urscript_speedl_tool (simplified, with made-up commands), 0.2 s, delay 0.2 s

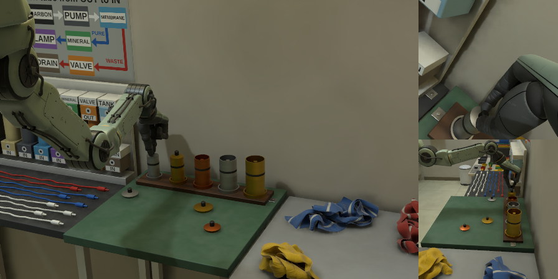R -215 777 1962, 1 100 4, 26 -4 96, 1, tips 20 40 148, 22 67 151, 8 54 76, -13 52 68. Base. Camera 895, -1 36 93, 100 4 0

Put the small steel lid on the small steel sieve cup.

speedl(in_tool([0.000, 0.000, 0.000, 0.00, 0.00, 0.00]), a=5)
rq_move(249)
set_thumb([0.000, 0.000, 0.000])
set_index([0.000, 0.011, 0.000])
set_middle([0.000, 0.000, 0.000])
set_ring([0.000, 0.000, 0.000])
set_base([0.000, 0.000, 0.00])
